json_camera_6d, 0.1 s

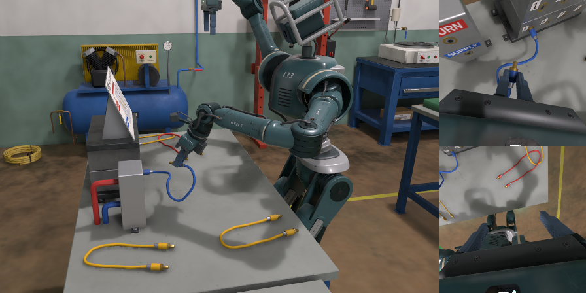R -40 -464 1611, -1 93 36, -23 -35 91, 110. L -133 49 1307, -49 72 50, 40 -32 86, 16. Base. Camera 1517, 1 -93 -36
{"right": {"position": [-0.040, -0.464, 1.611], "rotation": [-0.974, 0.074, -0.213, -0.226, -0.353, 0.908], "gripper": 0.110}, "left": {"position": [-0.133, 0.049, 1.307], "rotation": [-0.775, -0.619, 0.127, 0.400, -0.325, 0.857], "gripper": 0.016}, "base": [0.000, 0.000, 0.000]}

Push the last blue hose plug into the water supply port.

{"right": {"position": [-0.040, -0.464, 1.611], "rotation": [-0.974, 0.074, -0.213, -0.226, -0.353, 0.908], "gripper": 0.110}, "left": {"position": [-0.141, 0.084, 1.279], "rotation": [-0.845, -0.526, -0.101, 0.115, -0.363, 0.925], "gripper": 0.008}, "base": [0.000, 0.000, 0.000]}
